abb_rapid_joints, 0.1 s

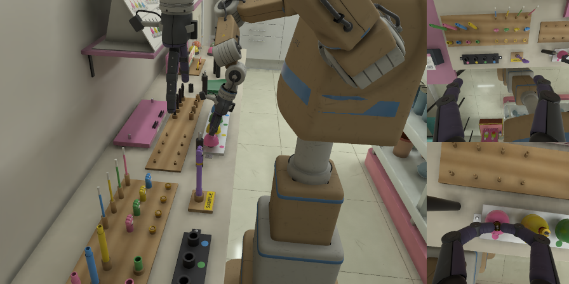R joints 76 29 -116 120 -63 -47 -99, 318 -207 69, 32 3 -95, 8 -100 0, 8, tips 0 -13 130, 0 11 130. L joints 135 30 -107 110 -83 38 -103, 342 226 409, 0 0 -100, 0 -100 0, 126, tips 0 75 146, 0 -74 147. Torso joints 626. Base. Camera 216 854 677, 7 -85 -52, -99 -10 3
T_ROB_R: MoveAbsJ [75.5,29.2,-116.4,119.9,-62.9,-46.5,-98.6], vmax, fine, tool0;
T_ROB_R: g_MoveTo 8.0;
T_ROB_R: Set_thumb [0.0,-13.4,130.0];
T_ROB_R: Set_index [0.0,11.2,130.4];
T_ROB_L: MoveAbsJ [135.2,29.5,-107.0,110.5,-82.9,38.3,-102.5], vmax, fine, tool0;
T_ROB_L: g_MoveTo 126.1;
T_ROB_L: Set_thumb [0.0,74.6,146.0];
T_ROB_L: Set_index [0.0,-74.0,146.6];
Set_torso [625.9];
Set_base [0.0,0.0,0.0];

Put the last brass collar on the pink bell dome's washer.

T_ROB_R: MoveAbsJ [75.6,29.3,-116.4,120.0,-63.0,-46.5,-98.6], vmax, fine, tool0;
T_ROB_R: g_MoveTo 6.7;
T_ROB_R: Set_thumb [0.0,-14.4,130.0];
T_ROB_R: Set_index [0.0,12.2,130.4];
Set_base [0.0,-0.1,0.0];
